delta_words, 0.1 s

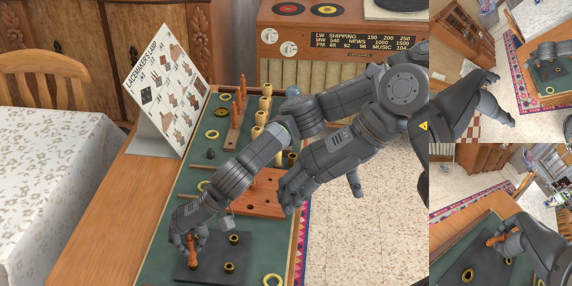R -108 898 763, -1 100 1, -100 -1 -4, 11, tips 15 32 124, 24 56 125, 6 60 125, -10 43 56, -22 42 50. L 139 563 578, 0 100 0, 100 0 4, 96, tips 15 12 123, 21 -106 124, 4 -106 125, -13 -107 122, -28 -104 102. Base. Camera 994, -4 61 79, 100 6 0

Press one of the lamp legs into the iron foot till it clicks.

R up 2 tipaway 0 close 11t503528488i497487495m500486493r500500500l501499501 L right 1 away 1 tipaway 0 B500500500
